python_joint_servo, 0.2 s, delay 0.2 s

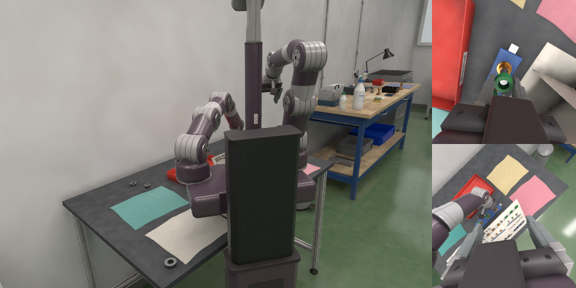R joints 1 -19 -12 134 1 44 -1, 350 -191 468, 54 0 -84, 0 -100 -1, 94. L joints -33 62 5 67 -1 46 -7, 499 -93 96, 1 0 -100, -65 -76 -1, 38. Torso joints 806. Base. Camera -941 287 761, 92 -17 -34, -20 -98 -4
right.servo_j([0.009, -0.330, -0.206, 2.334, 0.013, 0.775, -0.013])
right.gripper.move(0.094)
left.servo_j([-0.573, 1.089, 0.083, 1.166, -0.010, 0.799, -0.123])
left.gripper.move(0.038)
torso.move(0.806)
base.move(0.000, 0.000, 0.000)

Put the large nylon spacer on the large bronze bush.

left.servo_j([-0.573, 1.133, 0.093, 1.141, -0.010, 0.769, -0.123])
left.gripper.move(0.033)
